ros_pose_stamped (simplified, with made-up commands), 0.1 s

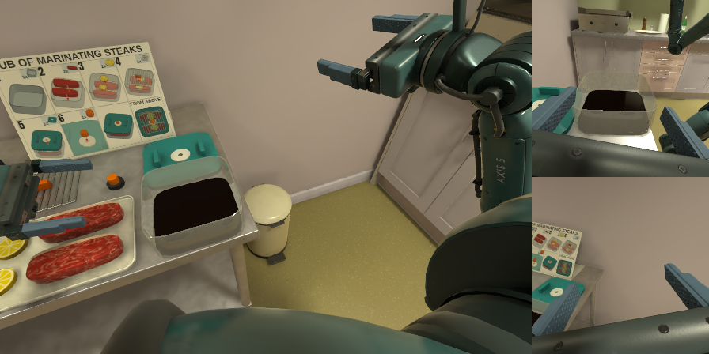R 436 -321 1188, 98 17 -13, 20 -91 36, 110. L 488 157 996, -7 -98 -17, -98 10 -17, 110. Base. Head -23 45. Camera 104 -32 1317, 65 -27 -71, -39 -92 0
right_pose: {position: {x: 0.4362, y: -0.3206, z: 1.1877}, orientation: {x: 0.723, y: 0.202, z: 0.657, w: 0.067}}
right_gripper: {position: 0.1100}
left_pose: {position: {x: 0.4883, y: 0.1568, z: 0.9959}, orientation: {x: 0.472, y: -0.601, z: 0.478, w: 0.433}}
left_gripper: {position: 0.1100}
base: {forward: 0.0000, left: 0.0000, turn_left: 0.000}
head: {pan: -0.398, tilt: 0.794}

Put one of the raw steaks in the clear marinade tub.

right_pose: {position: {x: 0.4358, y: -0.3199, z: 1.1880}, orientation: {x: 0.723, y: 0.202, z: 0.658, w: 0.067}}
left_pose: {position: {x: 0.4880, y: 0.1573, z: 0.9961}, orientation: {x: 0.472, y: -0.601, z: 0.478, w: 0.434}}
base: {forward: 0.0069, left: -0.0102, turn_left: 0.005}
